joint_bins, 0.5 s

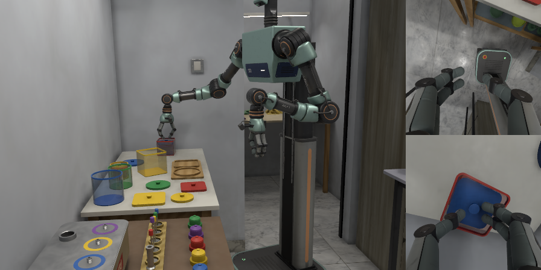R joints 12 45 64 46 -80 -24, 456 -578 913, 7 1 -100, 99 11 7, 27, tips 0 -22 144, 12 22 146, -12 22 146. L joints -26 10 137 10 -111 98, 262 256 972, 0 0 -100, 0 -100 0, 31, tips 0 24 146, 12 -23 147, -12 -23 147. Torso joints 870. Base. Camera 928 1531 1323, -31 -93 -19, -95 33 -3

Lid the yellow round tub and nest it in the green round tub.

115 128 182 123 90 166 60 128 127 129 128 128 128 128 128 129 128 128 128 128 128 128 62 128 128 128 128 128 128 128 128 128 128 128 128 128
